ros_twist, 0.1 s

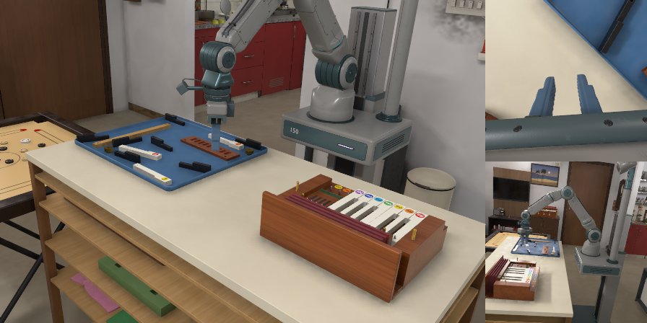R 600 -18 124, 1 0 -100, -69 -73 -1, 28. Base. Camera 1388 765 551, -69 -60 -39, -67 74 4

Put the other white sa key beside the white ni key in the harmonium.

twist: {linear: {x: 0.017, y: -0.267, z: -0.050}, angular: {x: 0.01, y: 0.00, z: -0.53}}
gripper: {position: 0.028}
cmd_vel: {linear: {x: 0.000, y: 0.000}, angular: {z: 0.00}}
